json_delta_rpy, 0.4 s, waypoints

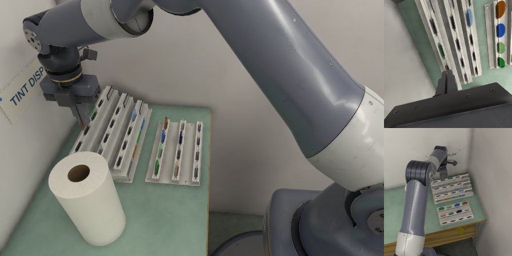R 601 -264 122, -1 1 -100, -100 1 1, 2. Base. Camera 317 182 563, 2 -71 -71, -100 -6 3

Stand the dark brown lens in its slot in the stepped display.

{"arm": {"position": {"x": -0.1, "y": 1.0, "z": -8.7}, "rotation": {"roll": -0.1, "pitch": -0.3, "yaw": 0.1}, "grip": 0.00}, "base": {"forward": 0.6, "left": 0.1, "turn_left": 0.1}}
